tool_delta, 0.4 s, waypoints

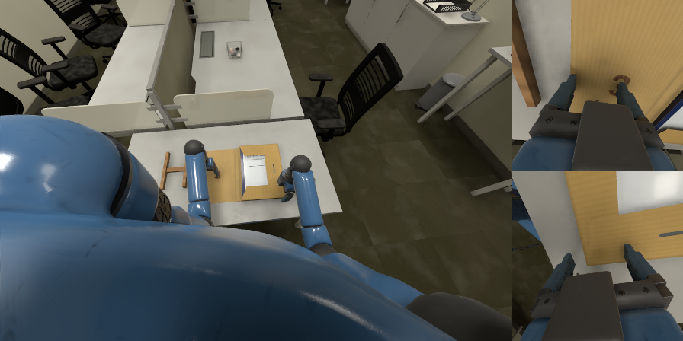R 125 768 299, -17 98 -7, -10 5 99, 94. L -247 792 400, 1 100 0, 100 -1 8, 76. Base. Camera 808, 0 88 47, 100 0 0

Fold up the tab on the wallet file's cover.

R501499505502501499501 L500501504496501500499
